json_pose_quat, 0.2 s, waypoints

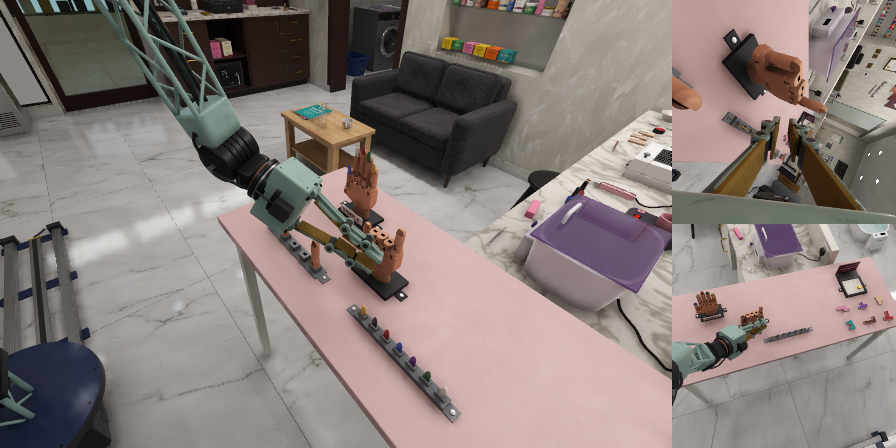R 892 -615 951, 42 -79 -46, 43 -27 86, 17. Camera 571 -895 1395, 49 58 -65, 79 -62 3
{"arm": {"position": [0.892, -0.615, 0.951], "rotation": [0.518, 0.795, 0.310, 0.060], "gripper": 0.017}}

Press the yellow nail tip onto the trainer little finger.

{"arm": {"position": [0.888, -0.617, 0.945], "rotation": [0.507, 0.835, 0.188, 0.102]}}
